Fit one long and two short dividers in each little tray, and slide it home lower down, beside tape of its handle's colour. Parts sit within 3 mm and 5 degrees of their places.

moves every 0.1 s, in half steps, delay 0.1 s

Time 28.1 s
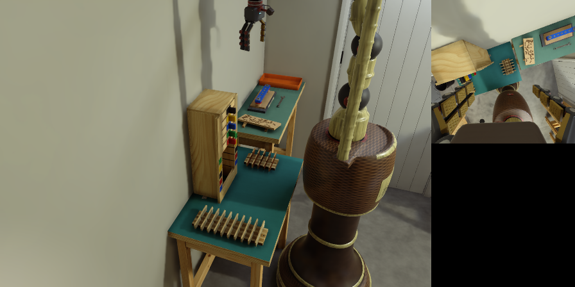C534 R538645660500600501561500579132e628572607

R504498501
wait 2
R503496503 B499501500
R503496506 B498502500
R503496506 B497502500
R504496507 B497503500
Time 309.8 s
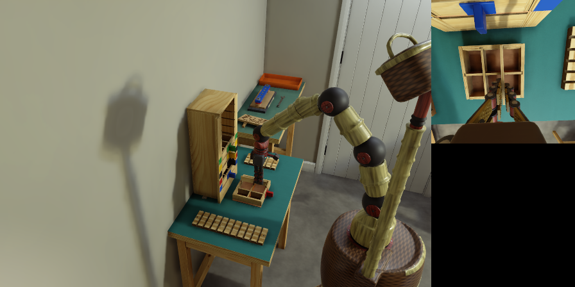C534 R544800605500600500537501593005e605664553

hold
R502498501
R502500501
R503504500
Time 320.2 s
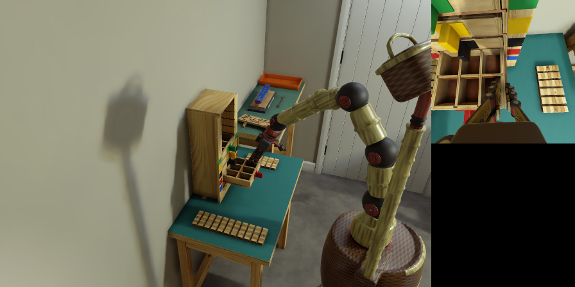C534 R537782621460590514536502593008e620657548

hold
R492496504
R480496507
R466496512
R458496516
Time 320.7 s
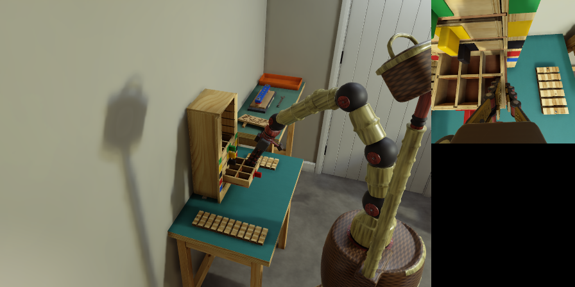C534 R535782622460590514536502593008e619658549

R454496518
R455496517
R465496514
R476496509499500502510
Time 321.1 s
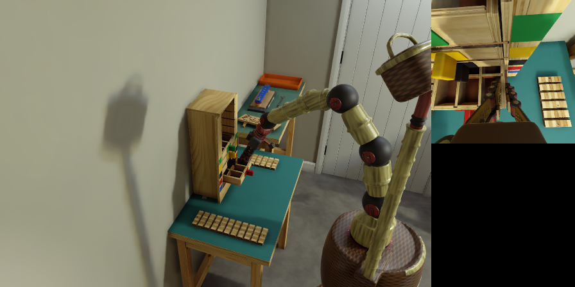C534 R524782626460591514536502593008e613661553

hold
hold
R503498500
hold
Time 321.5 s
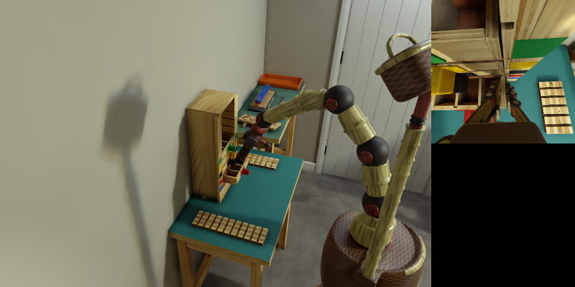C534 R521782627460591514536502593008e611663554

hold
R501496498
hold
R503494500
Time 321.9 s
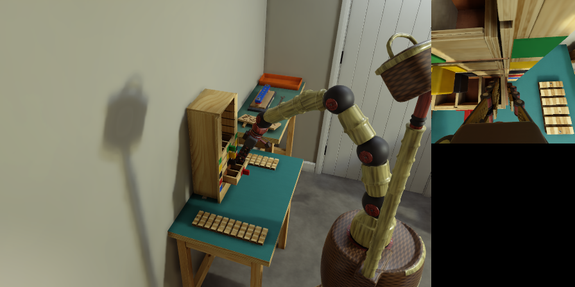C534 R521782627460590513536502593018e611663555

R507486498503500500500
R514472495504500498500
R522458491
R525450486
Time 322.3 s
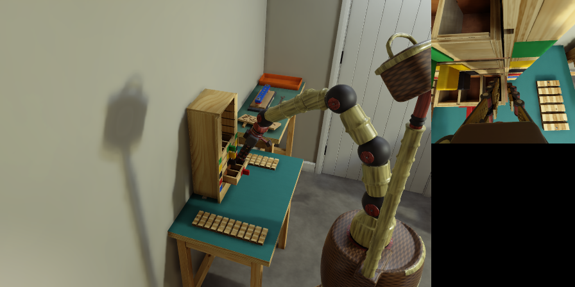C534 R523778626460591515536500593018e612661553

R532466474
R540486455
R552496436
R560494425
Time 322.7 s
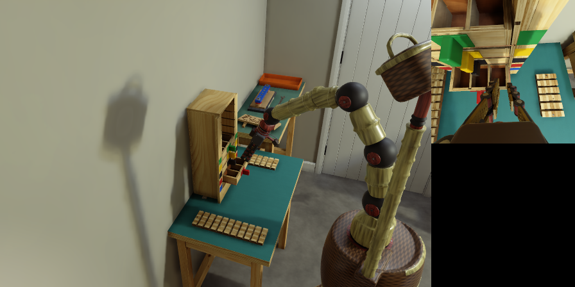C534 R530773619460590515536500593018e619656546

R557498426
R546506437
R528524459
R511540478
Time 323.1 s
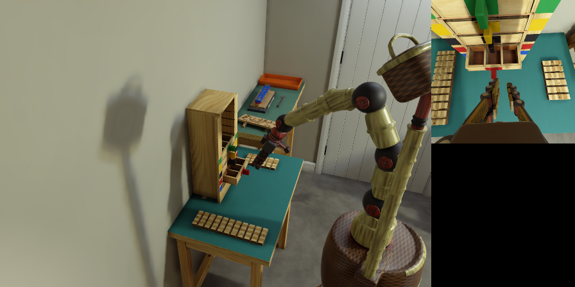C534 R541774604460590516536500593018e629651535

R496540492
R488534496
R479514505
R471502509
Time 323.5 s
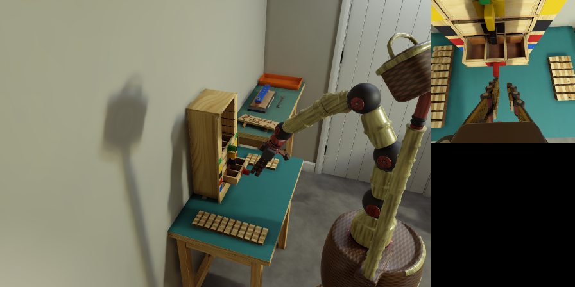C534 R540783602461591515536500593018e626653537

R461496516
R457498518
R453496520
R454496518
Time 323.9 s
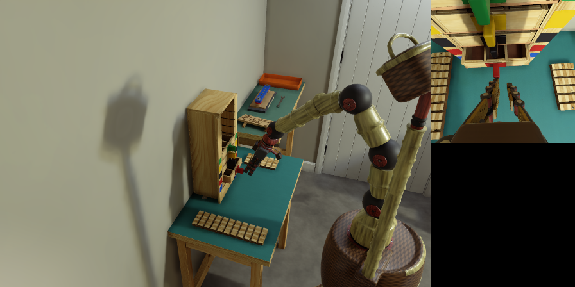C534 R531783606461591515536500593018e620655541

R465496514
R477496508
R486496505
R492496504
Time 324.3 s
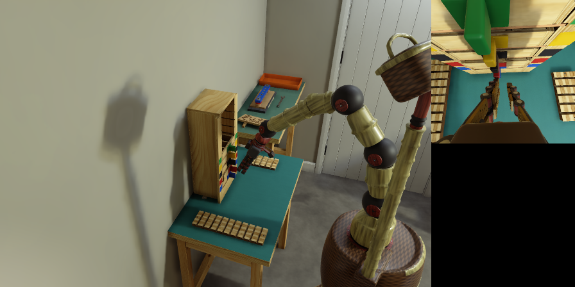C534 R523783609461591515536500593018e615657544

R496496502
hold
hold
R512496497500500500531
